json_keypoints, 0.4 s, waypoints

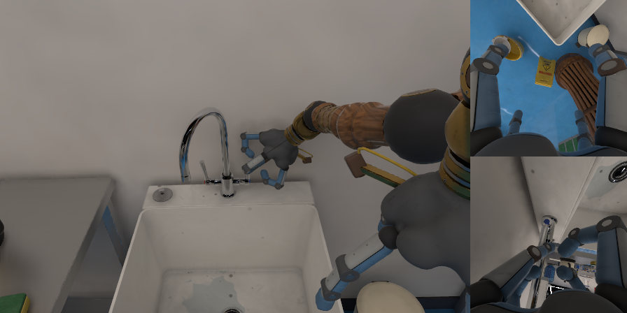R 777 -623 969, 67 -14 -73, 52 79 33, 9, tips 0 6 175, 34 0 132, 0 34 132, -34 0 132. L 588 -19 1256, 0 0 -100, 0 -100 0, 195, tips 0 110 179, 110 0 179, 0 -110 179, -110 0 179. Camera 788 209 1641, 3 -80 -60, -100 0 -4
{"right": {"points": [697.1, -606.6, 1056.5, 769.8, -634.3, 964.0, 784.9, -611.3, 973.5], "thumb": [0.0, 5.7, 175.3], "index": [34.1, 0.1, 131.9], "middle": [0.2, 34.3, 131.8], "ring": [-33.9, 0.1, 132.1]}, "left": {"points": [587.8, -19.1, 1375.6, 587.5, -126.8, 1255.6, 587.7, 88.6, 1255.5], "thumb": [0.0, 109.8, 178.8], "index": [109.8, 0.0, 178.8], "middle": [0.0, -109.9, 178.8], "ring": [-109.8, 0.0, 178.8]}}

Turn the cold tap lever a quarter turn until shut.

{"right": {"points": [692.8, -562.0, 1108.0, 757.7, -593.9, 1010.5, 777.1, -563.5, 1020.6], "thumb": [0.0, -1.5, 179.3], "index": [34.0, 0.3, 132.0], "middle": [0.2, 34.6, 131.6], "ring": [-34.0, 0.1, 132.0]}, "left": {"points": [587.7, -21.0, 1375.7, 587.6, -128.7, 1255.7, 587.7, 86.7, 1255.8]}}
